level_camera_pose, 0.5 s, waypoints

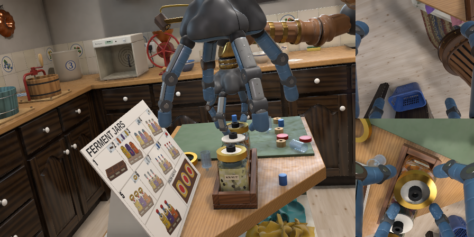R 133 343 1089, 0 100 0, 82 0 -57, 92, tips 0 -56 179, 56 0 179, 0 56 179, -56 0 179. L 66 146 576, 0 100 0, -24 0 97, 195, tips 0 110 179, 110 0 179, 0 -110 179, -110 0 179. Base. Camera 491, -4 26 96, 99 14 0
R533586522500600500582500443092t500500500i500500500m500500500r500500500 L516537394500600500476500597195t500500500i500500500m500500500r500500500 B500500500

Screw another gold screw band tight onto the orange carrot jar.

R533586522500600500582500443076t500509500i491500500m500491500r509500500 L517537394500600500476500597195
